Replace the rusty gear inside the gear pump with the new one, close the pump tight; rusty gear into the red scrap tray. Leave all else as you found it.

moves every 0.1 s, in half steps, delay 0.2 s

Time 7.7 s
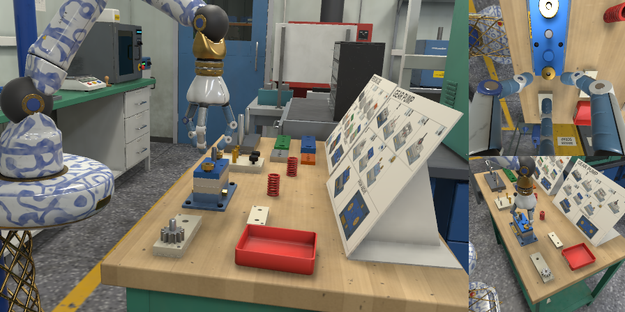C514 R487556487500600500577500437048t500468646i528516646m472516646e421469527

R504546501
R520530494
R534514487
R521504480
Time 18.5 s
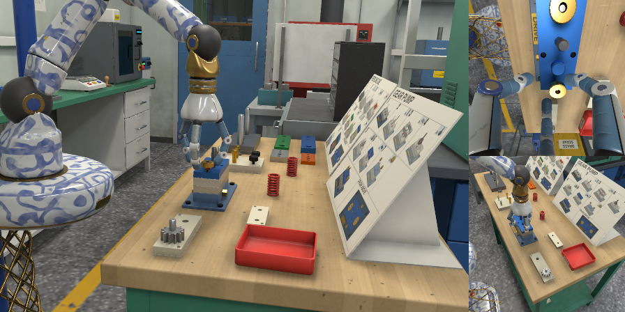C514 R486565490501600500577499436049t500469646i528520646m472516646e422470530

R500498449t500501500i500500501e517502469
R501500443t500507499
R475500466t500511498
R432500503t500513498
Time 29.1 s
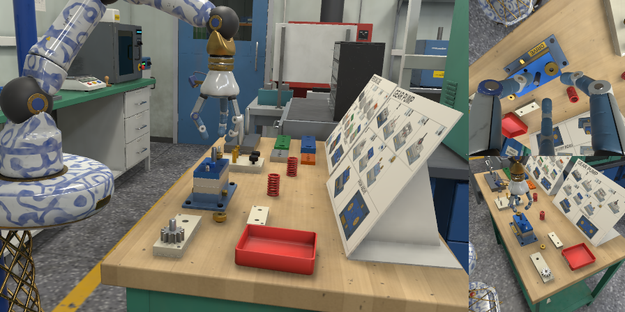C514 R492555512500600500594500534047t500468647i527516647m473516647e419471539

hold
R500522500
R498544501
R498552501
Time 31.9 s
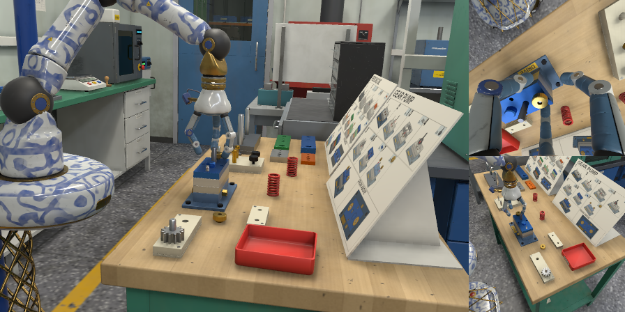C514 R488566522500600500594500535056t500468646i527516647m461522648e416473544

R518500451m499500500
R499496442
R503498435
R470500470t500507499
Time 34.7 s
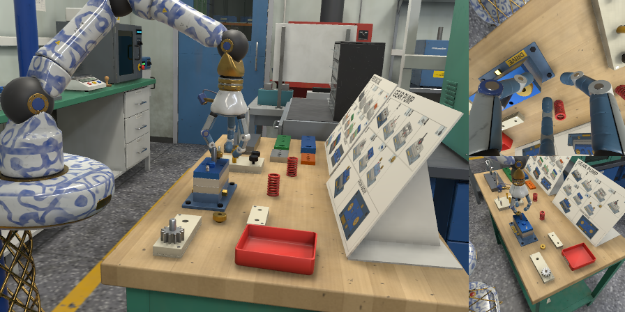C514 R497566520499600501594501535046t500468647i527516647m475515646e425478543

R426498512t500505499
R436496537t500501500
R481498547
R502502554t500499500
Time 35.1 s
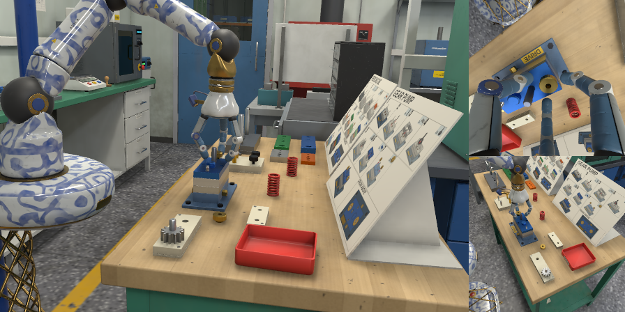C514 R490566513500600501594500535047t500468646i527516647m472516647e421473541

R502500554m509499499
R537500527m516496498
R573502494m519493497
R561502465m507498499
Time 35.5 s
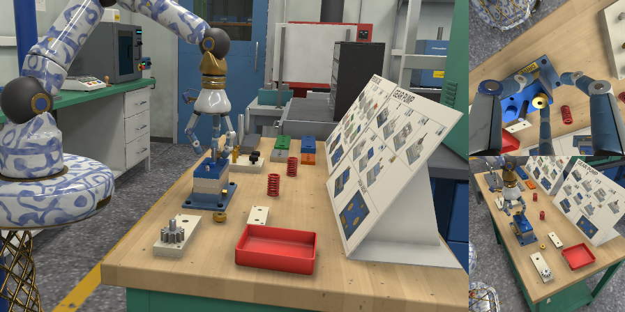C514 R488566522501600500594499535057t500468647i527516647m460522648e416473544

R519502451m500501500e526504475
R499498442
R503498435m497501501
R470500469t500507499
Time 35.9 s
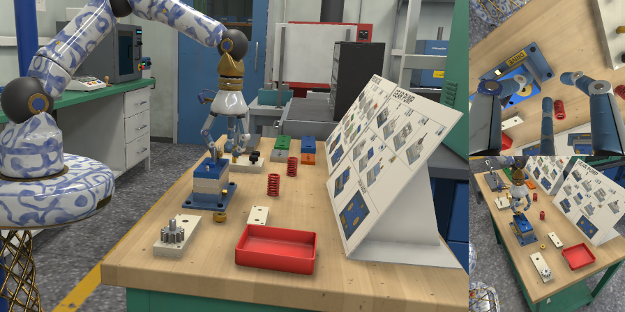C514 R497566520499600501594501535046t500467647i527516647m475515646e425478544

R426498512t500505499m499500500
R438496537t500501500
R481498547
R503502550
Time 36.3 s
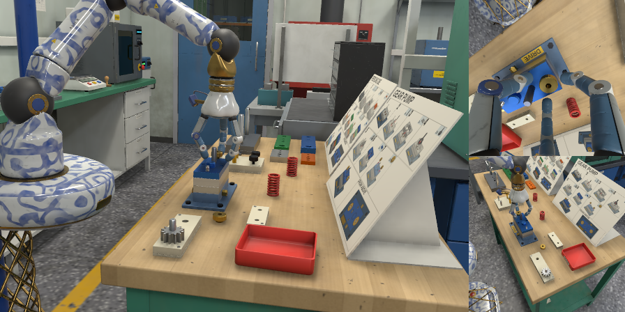C514 R491566513500600501594500535047t500468647i527516647m473516647e421473541

R496500546m509499499
R491502531m515497498
Rm518493497
R498500501m515491497
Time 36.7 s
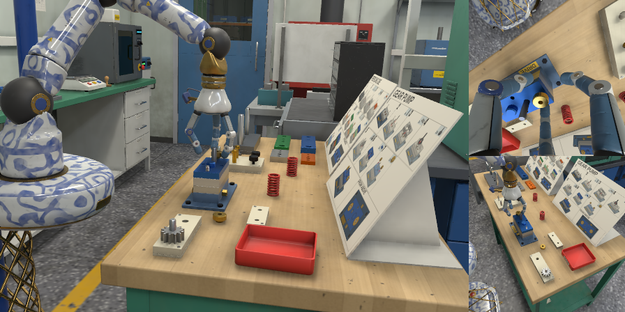C514 R488566522501600500594499535057t500468647i527516647m460522648e416473544

Rm509493498
R507500497m504495499
R545500494m497500501
R577500485m493502502
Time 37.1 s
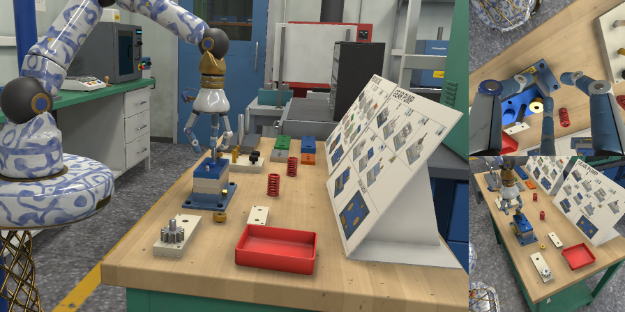C514 R487566523500600500593500536043t500468647i527516647m479515645e415473545

R558502470
R516500457
R501496443m498501500e512492474
R503498435
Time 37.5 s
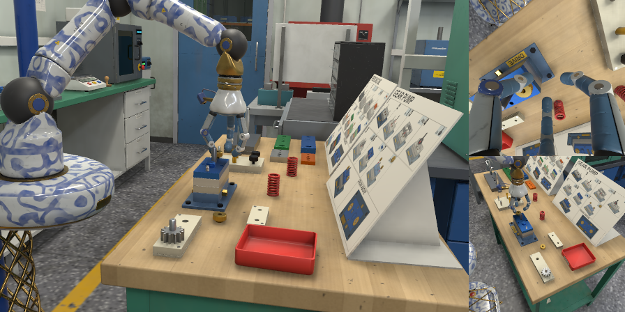C514 R498566521499600501594501535046t500468647i527516647m474515647e425478544

R469500466t500508498
R426500512
R438496539t500501500
R481498547
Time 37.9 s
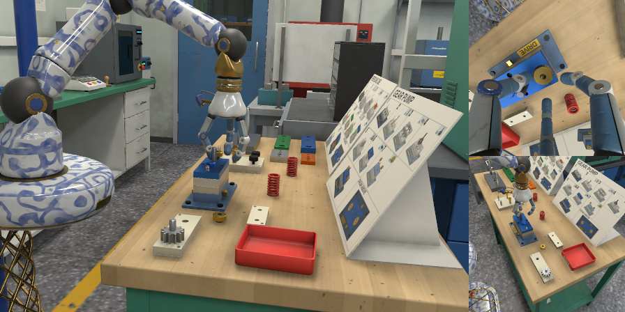C514 R495566511499600501594500535048t500468647i527516647m472516647e425476540

R500500553t500499500
R502500554m509499499
R536500529m516496498
R574502492m518493497
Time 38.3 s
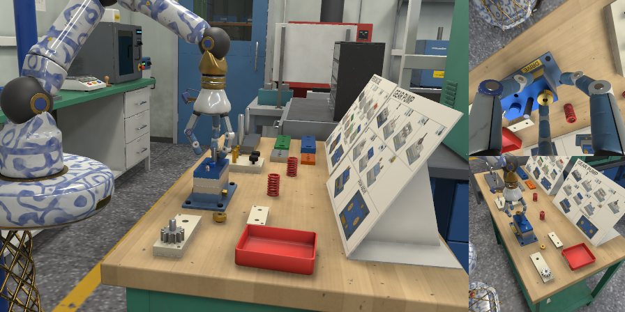C514 R488566519501600500594499535056t500468647i527516647m459518648e416472543

R562502463m506498499
R517502453m500501500
R499496442m497501500
R503498435t500501500e511492472
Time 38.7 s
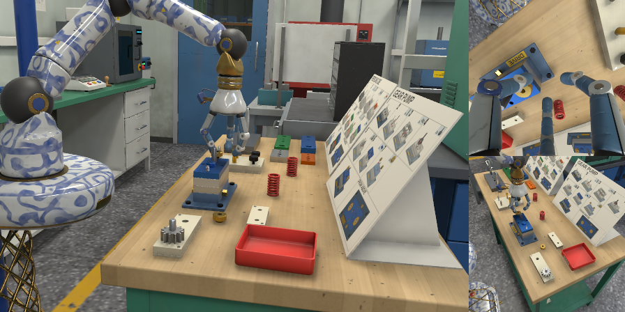C514 R498566521499600501594501535046t500467646i527516647m476515646e425478544

R470500469t500507499m498500500
R426498512t500505500
R438496539t500501500
R481498547
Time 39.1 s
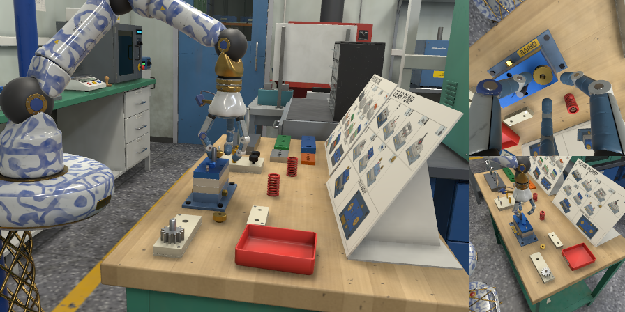C514 R496566511499600501594500535048t500467647i527516647m473516646e425476540

R500502553
R502500554m509499499
R536502529m516496499
R573502494m518493497
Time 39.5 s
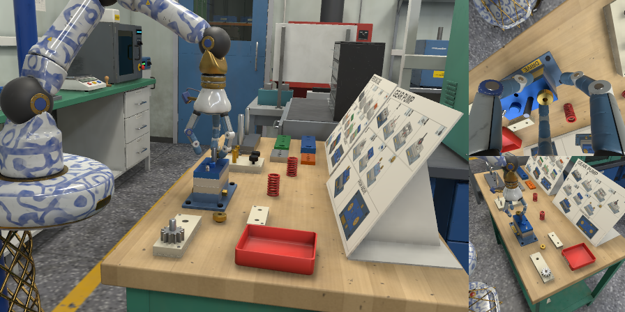C514 R488566519501600500594499535056t500468647i527516647m459517648e416472543

R560502463m506498499
R518500451m500501500
R501496443m497501501
R505498435
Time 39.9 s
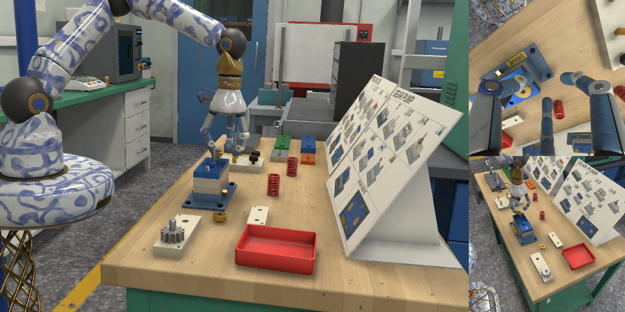C514 R498566521499600501594501535045t500468647i527516647m475515646e425478544

R470500469e475476484
R426498512t500505499e435456495
R436496539t500501500e441468507
R481498547
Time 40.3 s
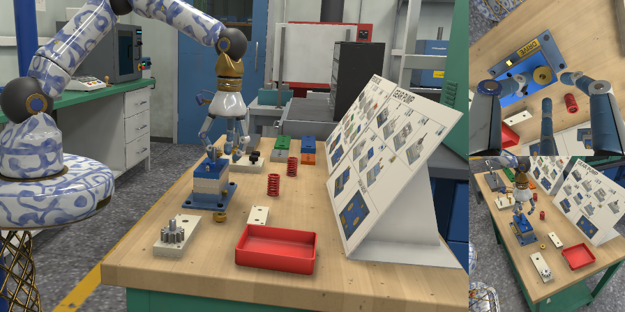C514 R496566512500600501594500535048t500467647i527516647m473516647e425476541

R500502553m503499499
R502502554m509499499
R534502528m516496498
R573500494m517493497
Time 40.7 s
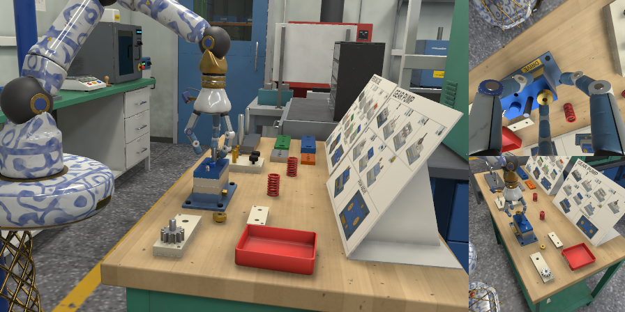C514 R488565519501600500594499535056t500468647i527516647m459518648e416472543

R560500463m506498499
R519500451m500501500
R501498443m497501501
R503500435
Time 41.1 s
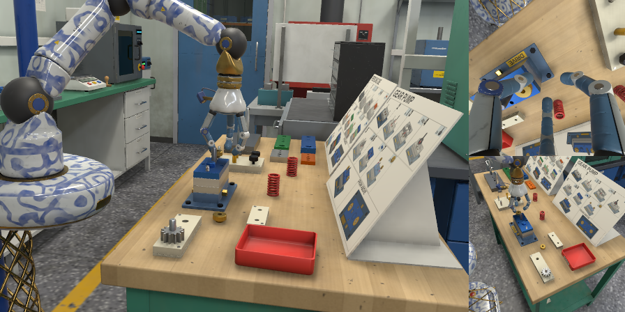C514 R498566521499600501594501535045t500468647i527516647m475515646e425478544

R471500467t500507498m498500500
R426498512t500505499
R436496539t500501500
R481500547e473490512
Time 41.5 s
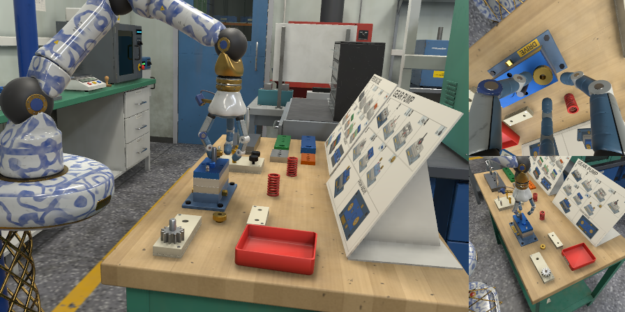C514 R496566511500600501594500535048t500467647i527516647m473516647e425476541

R500502553
R502500554m509499499
R536500529m516496498
R573502494m519493497
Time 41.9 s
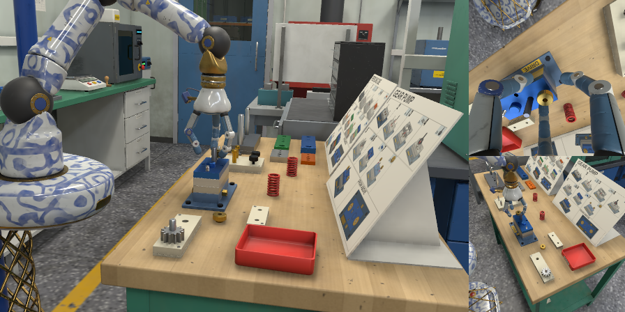C514 R488565519501600500594499535056t500468647i527516647m459517648e416472543

R560502463m507498499
R519500451m500501500
R501496443m497501501
R503498435
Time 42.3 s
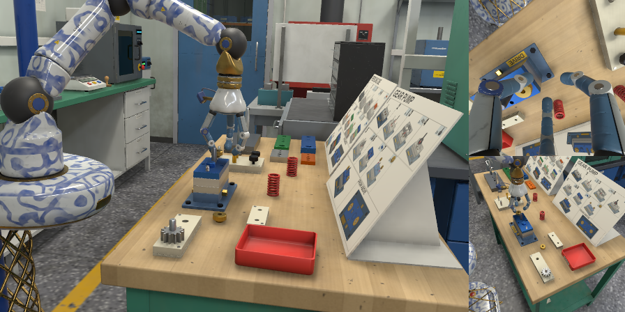C514 R498566521499600501594501535045t500468647i527516647m476515646e425478544

R470500469t500507498
R426500512t500505499m499500500
R436496539t500501500e441468505
R481498547
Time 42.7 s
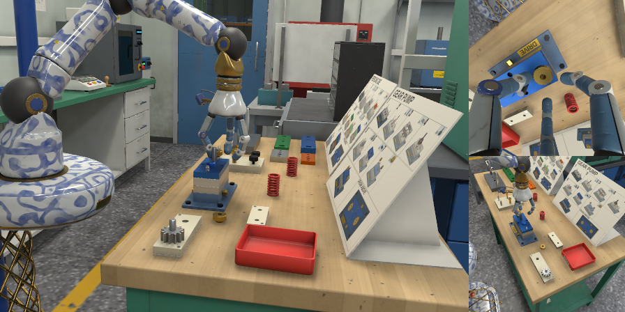C514 R496566511500600501594500535048t500467647i527516647m473516647e425476541

R500500553
R502502554m509499499
R537502527m516496498
R574502490m512493497
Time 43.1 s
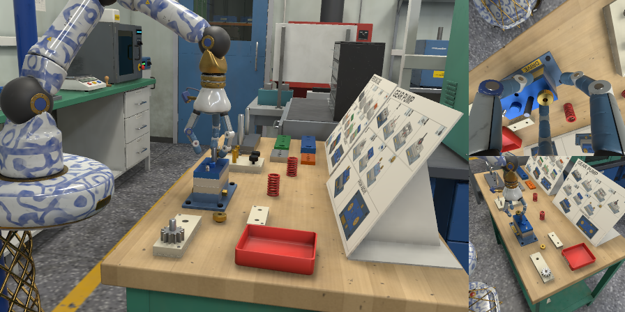C514 R488565519501600500594499535056t500468647i527516647m460519648e416472543

R562502463m503498499
R513500454500502500500m498500500
R473498455499516498500
R465502455499526498500
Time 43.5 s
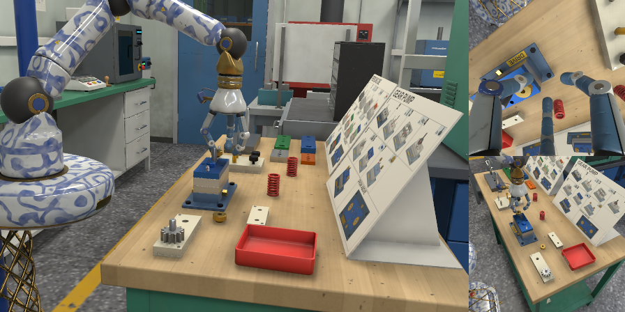C514 R498566521499600501594501535045t500468647i527516647m476515646e425478544

R474502480500520500500
R488498497500508500500
hold
R500500498
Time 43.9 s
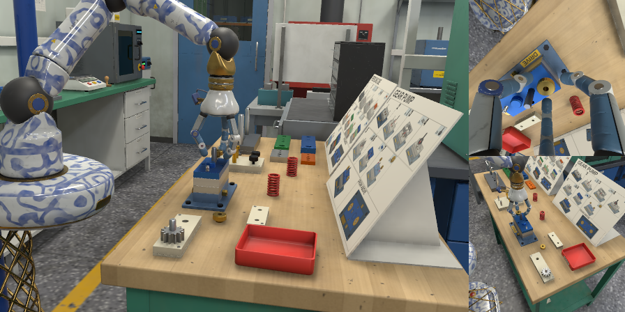C514 R492566514500600500597500523047t500468647i527516647m473516646e422475543

Rt500504500i497498500m502499501
Rt500509500i492495500m507496501
Rt500513500i489494500m510494500
Rt500506499i495497499m506497499
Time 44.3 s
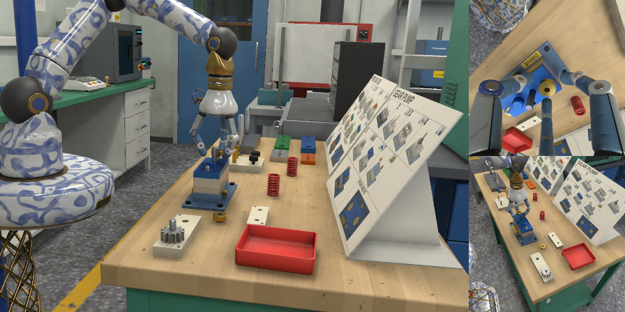C514 R492566514500600500598500522046t500469647i527516647m473516647e422475543

Rt500505498i494496497m507496497
Rt500508497i490494496m510494496
R500500500500494500500t500510496i489493495m512493495
R500498500500466500500t500509497i490495496m510494496
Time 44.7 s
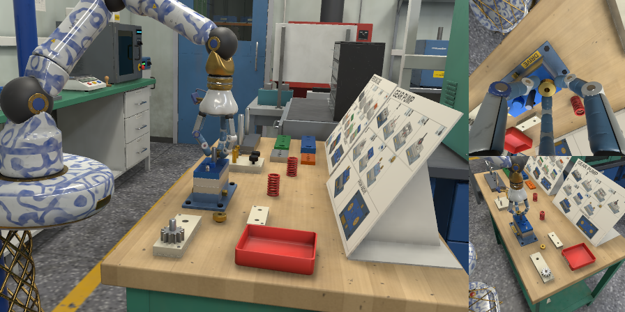C514 R492566514500600500598500522026t500479646i518510646m481511646e422475543

R500498500500434500500t500508497
R500498500502416500500e495480466
R500498500502416500500
R500492500500446500500m510494495
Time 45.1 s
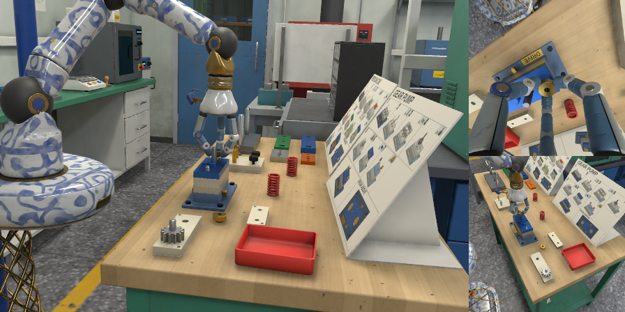C514 R492566514500600500590500544022t500481646i517510646m483510646e422474541

R500484500500478500500
R500474500500494500500
R500468498
R500476500
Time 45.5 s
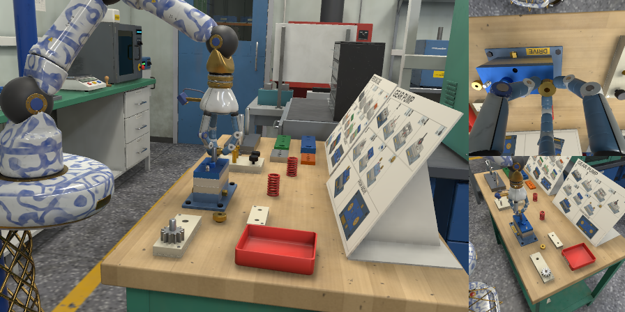C514 R492564514500600500565500576022t500481646i517510646m483510646e421471536

R500490500
hold
hold
R500506525
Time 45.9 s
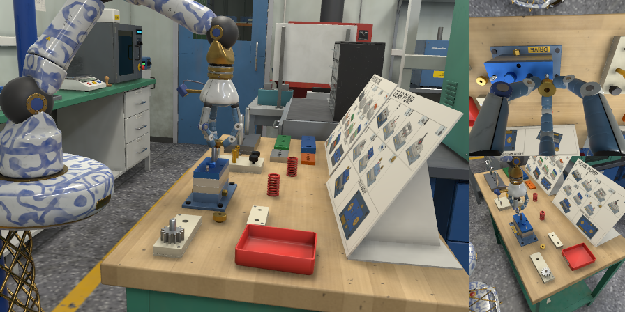C514 R492560514500600500565500576022t500481646i517510646m483510646e419470536

R501516549500502500500
R502538572500504500500
R503556577500504500500
R503572577500504500500
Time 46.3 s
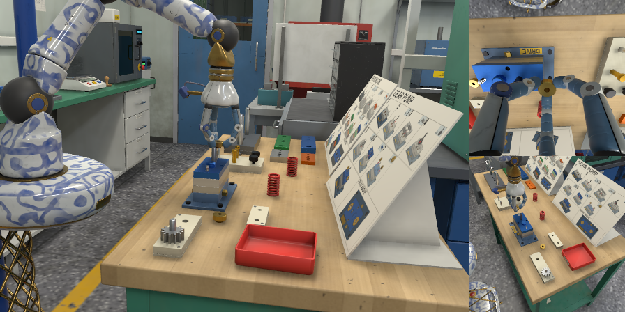C514 R492562520500600500565500576022t500481646i517510646m483510646e419471538

R501578566500504498500
R500576545500504498500
R500566525500504498500e517536535
R500550510
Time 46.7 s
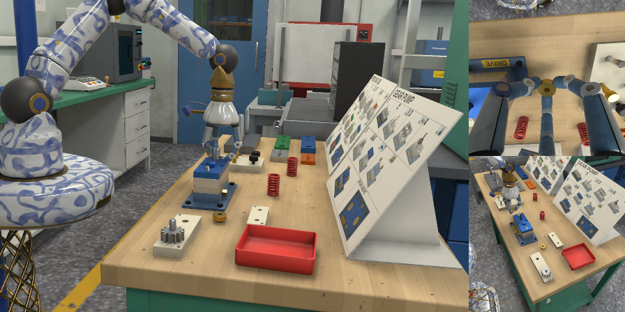C514 R493577535500600500567500574022t500481646i517510646m483510646e421477547

R500532502t500506498i492496497m508496497
R499514498t500502499i497499499m503498499
Rt500499500i501500500m499500500
Ri501501500m499500500
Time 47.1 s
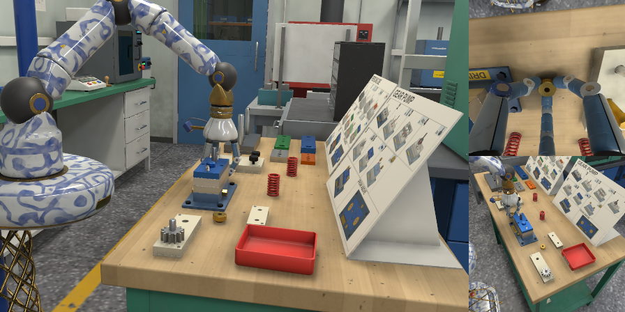C514 R493587537500600500569500573023t500481646i517510646m483510646e424483552

R500500500t500498500i501501500m499501500
Rt500498500i502501500m498501500
Rt500496500i503502500m497502500
Ri502501500
Rt500497500i502501500
hold
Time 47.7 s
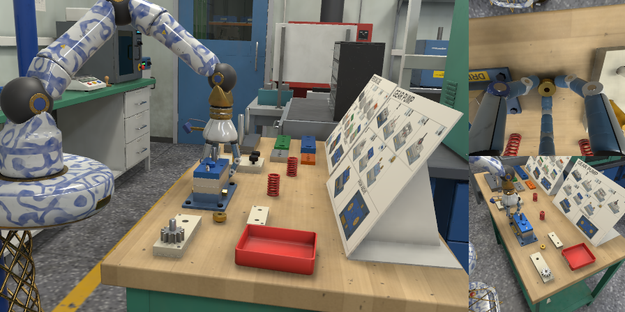C514 R493587537500600500569500573030t500477646i520511646m480512646e424483552

Rm499500500
Ri501501500
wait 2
R500476500
R500450500500502500500t500497500i503501500m497502500
R499438494500516500500t500495500i504502500m496503500
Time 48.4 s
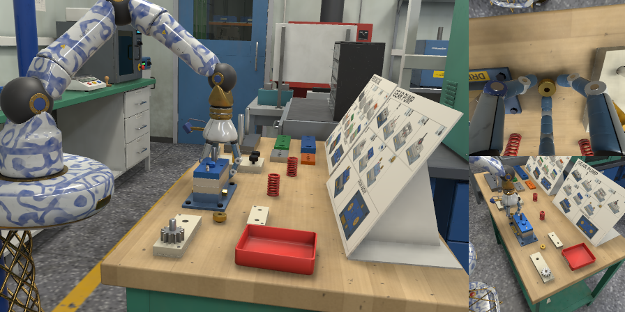C514 R493587537500600500568500573035t500475646i522513646m478513647e424483552

R502438484500530502500t500497500i502501500m498502500
R502444474500538502500t500494500i506503500m494503500
R500448463500540500500t500497500i503502500m497501500
R501454453500540500500t500493500i507504500m493504500
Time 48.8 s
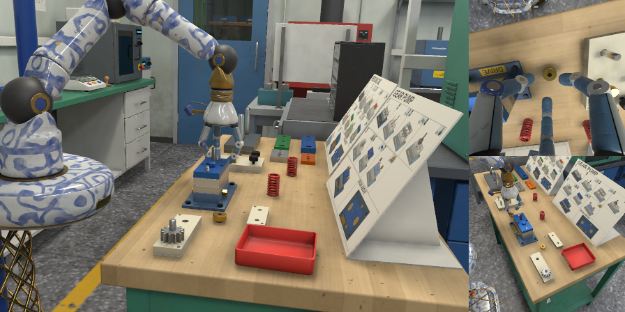C514 R493574535500600500578500563042t500470647i525515646m475515647e420479551

R500460447500538502500t500498500i502501500m498501500
R500466445500538502500t500493500i506503500m494504500
R499470442500540500500t500497500i502501500m498501500
R500474438500540500500t500493500i507504500m494504500
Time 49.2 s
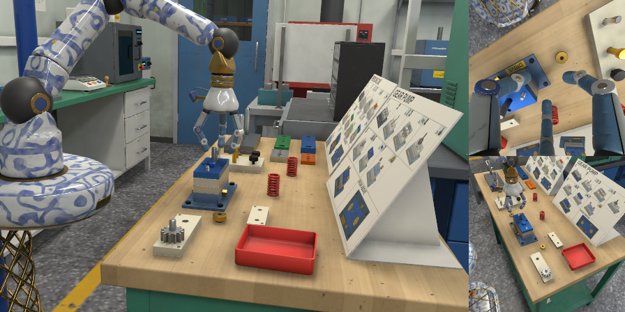C514 R493565525500600501592500538055t500465647i531518646m469518647e419477548

R500478436498540501500t500498500i502502500m498501500
R500484436498538501500t500494500i506504500m494504500
R500490438500538500500t500498500i502501500m497501500
R499500440500538500500t500493500i507503500m493504500
